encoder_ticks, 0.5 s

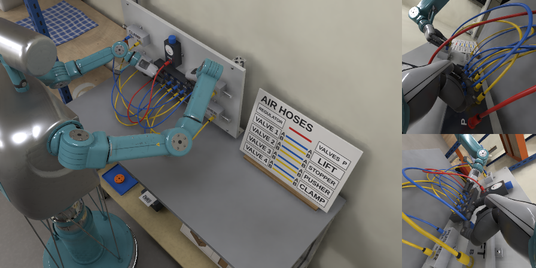R joints 70 28 -38 69 80 -84 -63, 605 -188 255, 25 0 -97, 10 100 3, 0, tips 20 37 106, 23 53 108, 7 45 63. L joints 49 14 -34 74 69 -58 -68, 604 36 150, 44 -23 -87, -8 95 -29, 0, tips 17 -37 107, 20 -52 109, 7 -45 64. Torso joints 360. Base. Camera -200 -973 1337, 46 44 -77, 69 -72 0
2848,2371,1613,2829,2958,1090,1334,0,20,37,106,23,53,108,7,45,63,2605,2209,1665,2895,2828,1392,1275,0,17,-37,107,20,-52,109,7,-45,64,360,0,0,2048

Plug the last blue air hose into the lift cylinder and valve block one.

2840,2378,1615,2850,2961,1086,1346,0,19,48,101,21,42,102,7,45,63,2602,2211,1664,2902,2826,1392,1279,0,19,-47,101,22,-43,103,7,-45,63,360,0,0,2048
